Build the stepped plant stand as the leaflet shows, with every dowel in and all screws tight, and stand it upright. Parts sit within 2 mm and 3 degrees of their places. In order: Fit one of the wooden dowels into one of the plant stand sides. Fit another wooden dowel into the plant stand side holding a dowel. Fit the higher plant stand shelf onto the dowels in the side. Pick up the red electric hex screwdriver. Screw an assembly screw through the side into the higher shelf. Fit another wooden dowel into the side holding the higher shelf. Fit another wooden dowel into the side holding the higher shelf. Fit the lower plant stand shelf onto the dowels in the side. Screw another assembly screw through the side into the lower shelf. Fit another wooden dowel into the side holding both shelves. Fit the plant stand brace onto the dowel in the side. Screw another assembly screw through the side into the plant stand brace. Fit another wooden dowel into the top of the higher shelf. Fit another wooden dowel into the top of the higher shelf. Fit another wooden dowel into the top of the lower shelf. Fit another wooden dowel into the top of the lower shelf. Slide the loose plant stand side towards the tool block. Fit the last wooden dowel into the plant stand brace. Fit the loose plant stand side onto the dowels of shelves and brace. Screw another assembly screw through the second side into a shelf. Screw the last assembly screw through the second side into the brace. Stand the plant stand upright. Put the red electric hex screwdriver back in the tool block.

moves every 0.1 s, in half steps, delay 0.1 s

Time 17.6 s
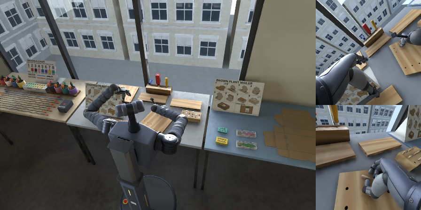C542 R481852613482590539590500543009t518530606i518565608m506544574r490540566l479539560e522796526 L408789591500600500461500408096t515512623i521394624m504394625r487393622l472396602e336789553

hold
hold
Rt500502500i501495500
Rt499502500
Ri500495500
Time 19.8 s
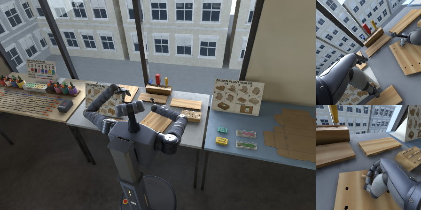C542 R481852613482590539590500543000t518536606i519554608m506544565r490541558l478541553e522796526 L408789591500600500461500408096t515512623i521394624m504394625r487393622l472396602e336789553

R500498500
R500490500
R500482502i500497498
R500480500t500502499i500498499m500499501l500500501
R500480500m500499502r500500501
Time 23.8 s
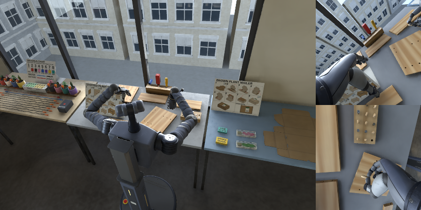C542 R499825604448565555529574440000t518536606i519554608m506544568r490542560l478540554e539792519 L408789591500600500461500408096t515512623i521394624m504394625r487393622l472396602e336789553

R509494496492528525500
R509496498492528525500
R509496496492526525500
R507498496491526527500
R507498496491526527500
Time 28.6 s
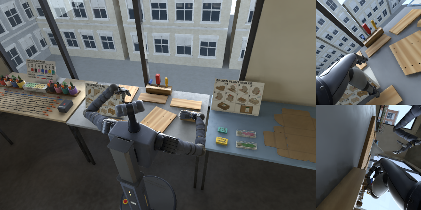C542 R526842590479546586402494479000t516536606i519554608m506544568r490542560l478540554e550827479 L408789591500600500461500408096t515512623i521394624m504394625r487393622l472396602e335789553

Rt500498500i500502500
Rt500496500i500503500
Rt500495500i499505500
Rt501493500i499508500m500500502r500500502l500500502
Rt501494500r500498503
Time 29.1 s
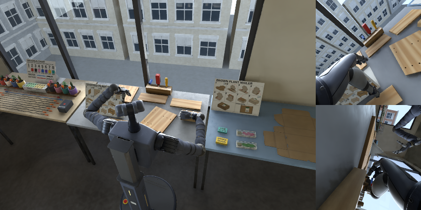C542 R526842590478546586402493479005t516531606i518558608m506544568r490542560l478540554e549827479 L408789591500600500461500408096t515512623i521394624m504394625r487393622l472396602e336789553

Rt501498500m500501503r500499505l500500503
Rt501502500m500500505r500499503
Rr500500502
Rr500500502l501500501
hold
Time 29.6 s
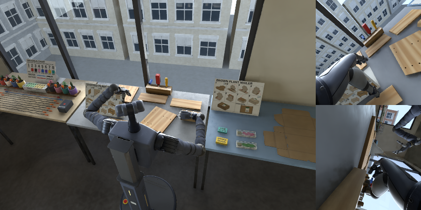C542 R526842590478546586402493479009t517529606i518564608m506544574r490540565l478540558e549827479 L408789591500600500461500408096t515512623i521394624m504394625r487393622l472396602e336789553

Rt500501500l501500501
hold
Rl500499501
hold
hold
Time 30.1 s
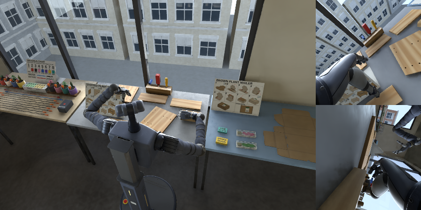C542 R526842590478546586402493479008t517530606i518564608m506544574r490540566l479539559e549827479 L408789591500600500461500408096t515512623i521394624m504394625r487393622l472396602e336789553

R503484488
R505468479
R507462473
R506466475
R501480486
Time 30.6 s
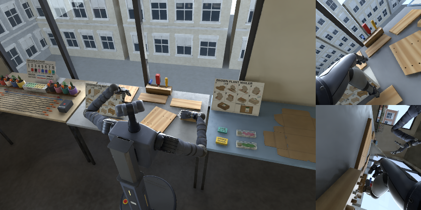C542 R527836585479546586402493479008t517530606i518564608m506544574r490540566l479539559e553825474 L408789591500600500461500408096t515512623i521394624m504394625r487393622l472396602e336789553

hold
R500500500
hold
hold
hold
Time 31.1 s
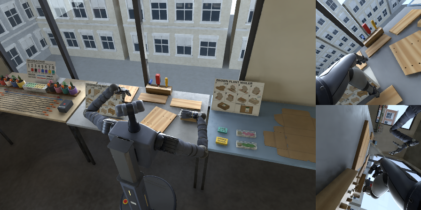C542 R528834584478546586402493479008t517530606i518564608m506544574r490540566l479539559e553825474 L408789591500600500461500408096t515512623i521394624m504394625r487393622l472396602e336789553

R499486504489502502500
R499474506476506505500
R501466506468508505500
R501468506464510504500
R500470508464510506500
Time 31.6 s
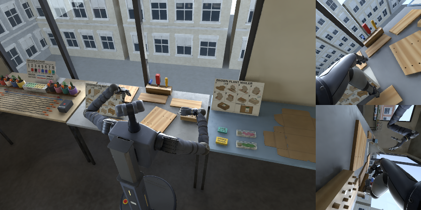C542 R528829585481563576402487487008t517530606i518564608m506544574r490540566l479539559e557819479 L408789591500600500461500408096t515512623i521394624m504394625r487393622l472396602e336789553

R498476508464510506500
R499480506464508504500e503470540
R499484506465508502500e498470541
R498492508463510499500e496470540
R496498507463510499500
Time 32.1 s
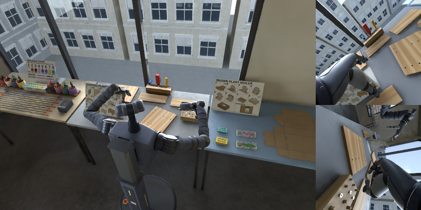C542 R528825586485584552402482501008t517530606i518564608m506544574r490540566l479539559e558810490 L408789591500600500461500408096t515512623i521394624m504394625r487393622l472396602e335789553

R496504507464510497500
R496510507464510495500
R498518508464512495500
R498524510466512496500
R498530510467514492500
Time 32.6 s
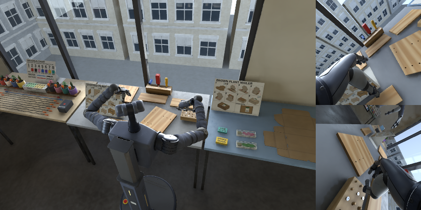C542 R527829587492597522402488516008t517530606i518564608m506544574r490540566l479539559e554803500 L408789591500600500461500408096t515512623i521394624m504394625r487393622l472396602e336789553

R498536510467514492500
R498536510471512491500
R498530508479510493500
R501518504489506495500
hold
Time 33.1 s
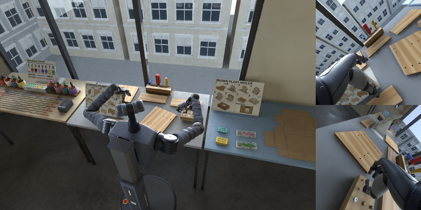C542 R527837589500600500404500528008t517530606i518564608m506544574r490540566l479539559e549800508 L408789591500600500461500408096t515512623i521394624m504394625r487393622l472396602e336789553

R500500500
hold
hold
R500514500
R502528499
R502532499
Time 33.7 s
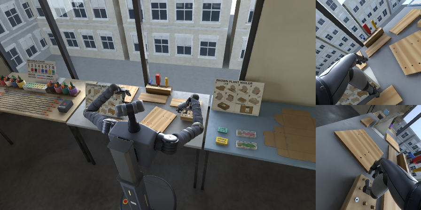C542 R527840589500600500404500528008t517530606i518564608m506544574r490540566l479539559e549801508 L408789591500600500461500408096t515512623i521394624m504394625r487393622l472396602e336789553

R500526498
R500514500
hold
hold
Rt502499501
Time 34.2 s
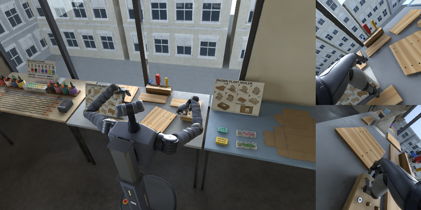C542 R527843589501600500404500528008t516531606i518564608m506544574r490540566l479539559e548802508 L408789591500600500461500408096t515512623i521394624m504394625r487393622l472396602e335789553

hold
hold
R500498498500504502500
R500490498500512502500t503498501
R502490499500520502500
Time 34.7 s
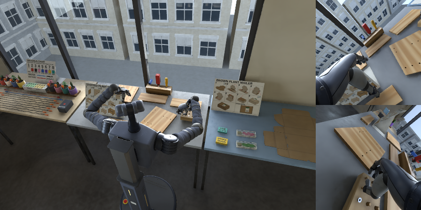C542 R527842589500600500405500531008t518530606i518564608m506544574r490540566l479539559e549802507 L408789591500600500461500408096t515512623i521394624m504394625r487393622l472396602e335789553

R502496499500526500500t501499501
R500500498500530500500t499501500
R500498500500530500500
R502498500500530500500
R502500500500528500500
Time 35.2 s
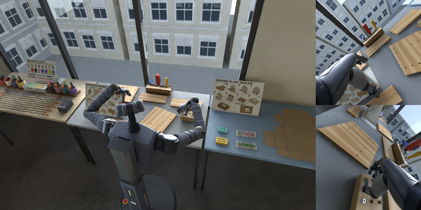C542 R528842589500600500416500555008t518530607i518564608m506544574r490540566l479539559e553805501 L408789591500600500461500408096t515512623i521394624m504394625r487393622l472396602e336789553

R500500500502528500500
R500502500502528500500
R502508499500522500500
R500512500500512500500
R500510500500506500500
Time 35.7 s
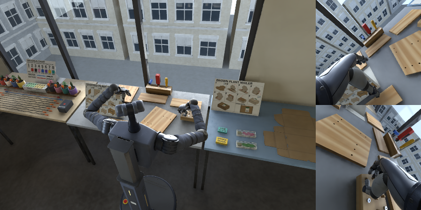C542 R528843589500600500430500571008t518530607i518564608m506544574r490540566l479539559e555807496 L408789591500600500461500408096t515512623i521394624m504394625r487393622l472396602e336789553

hold
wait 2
R500500500t499505500i500494500
hold
Ri501494500
Ri501494499
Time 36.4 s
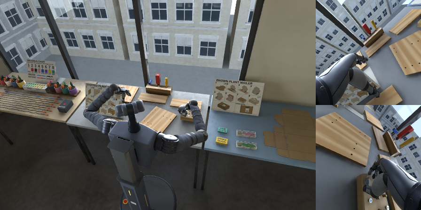C542 R528844589500600500431500572003t517533607i518560608m506544574r490540566l479539559e555808496 L408789591500600500461500408096t515512623i521394624m504394625r487393622l472396602e336789553

Ri501494499
Rt500501499i500495499
Rt501499499i500499500
Rt501502497i500498498m500500498r500500498l500500499
Rt501503498m500500497r500500497l501500497
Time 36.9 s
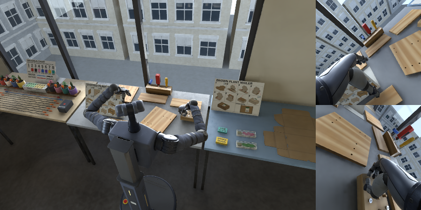C542 R528844589500600500430500572000t517534607i519554608m506544574r490540566l479539559e555808496 L408789591500600500461500408096t515512623i521394624m504394625r487393622l472396602e336789553

Rt500505498i501496498m500500497
Rm500500497r500500497
Rm500500497r500500497l501500498
Ri501496498m500500497l500500498
Rm500500497r500500497l500500498
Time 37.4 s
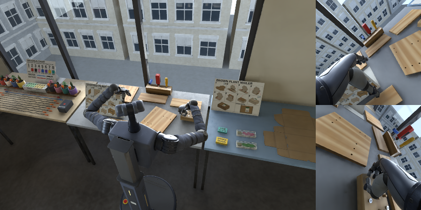C542 R528844589500600500430500572000t517536606i519554608m507544569r490540562l479539556e555808496 L408789591500600500461500408096t515512623i521394624m504394625r487393622l472396602e336789553

Rm500500497r500500497l500500498
hold
Rm500500497r499501498l500501498
hold
hold
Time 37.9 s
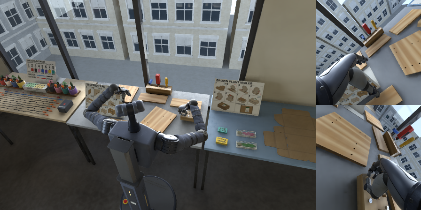C542 R528844589500600500430500572000t517536606i520553608m507544565r490540558l479540553e555808496 L408789591500600500461500408096t515512623i521394624m504394625r487393622l472396602e336789553

R500486500t501504499m500501499r500501499l500501499
R500468500
R500448500
R496436499i500495498r500501499l500501500
R472430504500490500500
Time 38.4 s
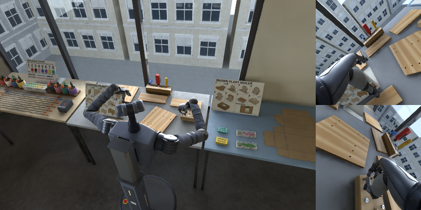C542 R528836589500600500431500572000t517536606i520553608m507545563r490542557l478541552e556804497 L408789591500600500461500408096t515512623i521394624m504394625r487393622l472396602e336789553

R440432510500478500500
R412452516498470500500
R397478518498466500500
R397510518500464500500
R401536517500466500500
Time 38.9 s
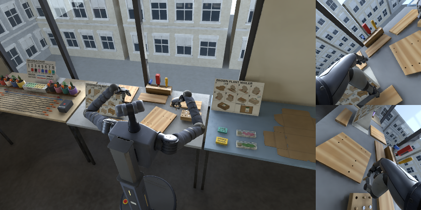C542 R511824592500600500417500556000t517536607i519553608m507545563r490542557l478542552e550799508 L408789591500600500461500408096t515512623i521394624m504394625r487393622l472396602e336789553

R410558513500470502500
R419572513500472502500
R436572511502478500500
R451562509502484500500
R472538504500490500500
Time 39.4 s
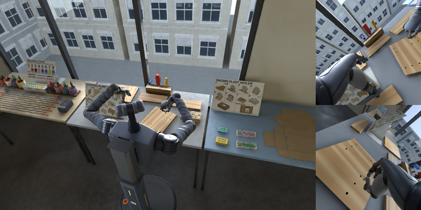C542 R486840596500600500405500530000t517536607i519553608m507545563r490542557l478542552e533804518 L408789591500600500461500408096t515512623i521394624m504394625r487393622l472396602e336789553

hold
R500500500
R502500499502500500500
hold
R500500500
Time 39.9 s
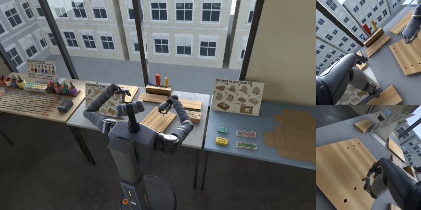C542 R484844596500600500404500527000t517536607i519553608m507545563r490542557l478542552e532805518 L408789591500600500461500408096t515512623i521394624m504394625r487393622l472396602e336789553

Rt501506497i501495497
R500508500501500502500t502515492i503487491m500499502r500500501l501499501
R502516500502500507500t504525483i506479482
R502520500t505530476i507474475m500500501
R502516500m500501499r500501499l500501499
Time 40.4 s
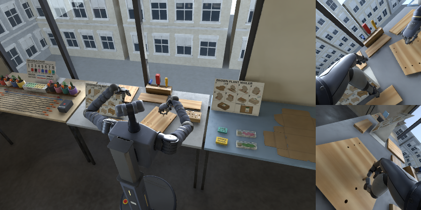C542 R484846596497600501404497527000t518536607i519553608m507544565r490542558l479541552e532806517 L408789591500600500461500408096t515512623i521394624m504394625r487393622l472396602e336789553

R498510500t505531475i507473474m500501498
Rt505530475
Rr500500499
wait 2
R499506498i508472473
R499512498
R499516498
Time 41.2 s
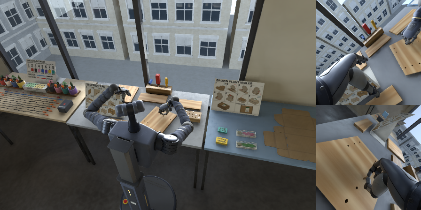C542 R484847596497600501404496527000t517538607i519554608m507545563r490543556l478542551e531807517 L408789591500600500461500408096t515512623i521394624m504394625r487393622l472396602e336789553

R499520498
R498524500
R498526500e491516496
R499528498
R498532500498500500500
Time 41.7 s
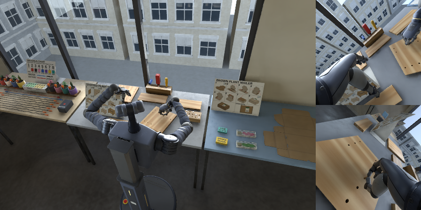C542 R484849596496600502404496527000t517538606i519555608m507545563r490543556l478542551e530808517 L408789591500600500461500408096t515512623i521394624m504394625r487393622l472396602e336789553

R498534500
R496536499i507471475
R496540499
R501502504500500500500
R499502504
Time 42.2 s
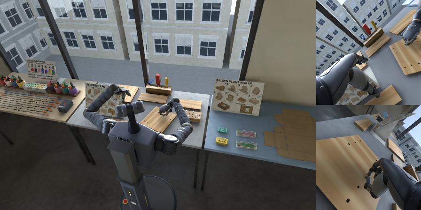C542 R485849596496600502404495527000t517539606i519556608m507545563r490543556l478542551e530808517 L408789591500600500461500408096t515512623i521394624m504394625r487393622l472396602e336789553

hold
hold
hold
hold
R500500500t503518487i505479486
R500496500t501503498i501496498
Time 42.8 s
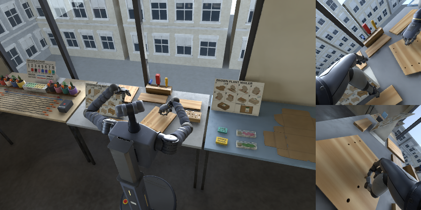C542 R484849597496600502404495528000t517539606i519556608m507545563r490543556l478542551e531808517 L408789591500600500461500408096t515512623i521394624m504394625r487393622l472396602e336789553

R500492500t500499500i500501500
R502486499t500498499i500503499
R507470498498502500500t500496500i499505500
R519458496499504498500t500491501i499508500m500499503r500499502l500499502
R547450491499512496500i499506500m500499507r500497503l500498503
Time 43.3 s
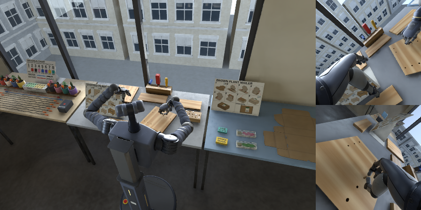C542 R485845597496600502404496529001t517536606i518559608m507545563r490543556l478542551e533806517 L408789591500600500461500408096t515512623i521394624m504394625r487393622l472396602e336789553

R576448484498520493500t500495500m500498508r500498506l501498506
R591448481498526493500m500499507r500499504l500500504
R595452480499528496500m500500505r500500503l500500503
R598464479499530496500r500500502l500500502
R602482479499532498500r500500502
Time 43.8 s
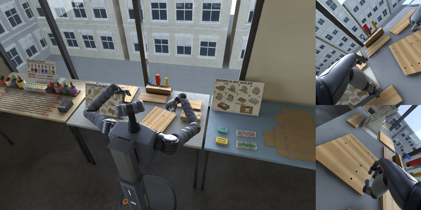C542 R507831592502600501412501548008t517530606i518564608m507543573r490540562l478540557e549801508 L408789591500600500461500408096t515512623i521394624m504394625r487393622l472396602e336789553

R602506479500534502500r500500502
R600526479500532502500r500500502l500500501
R583536481500524502500r500500502
R563534486500518502500
R534522494l501499501
